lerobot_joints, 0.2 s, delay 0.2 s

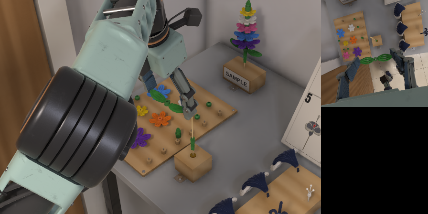R joints 70 34 86 102 138 -63 44, 534 -60 253, 27 0 -96, -30 -95 -8, 94. Torso joints 307. Base. Camera -152 -437 919, 65 38 -66, 46 -89 -6
{"j1.pos": 69.9, "j2.pos": 34.0, "j3.pos": 85.6, "j4.pos": 102.2, "j5.pos": 138.2, "j6.pos": -63.2, "j7.pos": 44.0, "grip.pos": 68, "t1.pos": 307.4, "forward.pos": 0.0, "left.pos": 0.0, "turn_left.pos": 0.0}

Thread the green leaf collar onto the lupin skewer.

{"j1.pos": 62.6, "j2.pos": 37.6, "j3.pos": 79.9, "j4.pos": 94.8, "j5.pos": 135.9, "j6.pos": -65.7, "j7.pos": 42.5, "grip.pos": 68, "t1.pos": 307.3, "forward.pos": 0.1, "left.pos": 0.0, "turn_left.pos": 0.0}
